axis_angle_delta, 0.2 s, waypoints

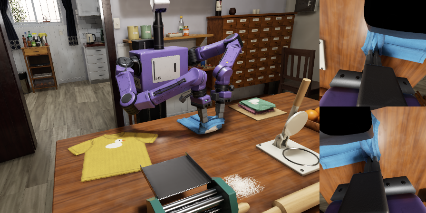R 532 -45 84, 11 13 -98, 99 -2 11, 4. L 532 56 82, 11 -13 -99, -99 2 -11, 5. Base. Camera 1282 -696 531, -82 45 -35, 50 87 -5

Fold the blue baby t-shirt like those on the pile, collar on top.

right position: -6.7 0.4 0.0; rotation: -0.04 -1.00 -0.01 5.3; gripper: 0.0
left position: -6.7 0.4 0.0; rotation: -0.04 -1.00 0.00 5.1; gripper: 0.0
base: 0.0 0.0 0.0
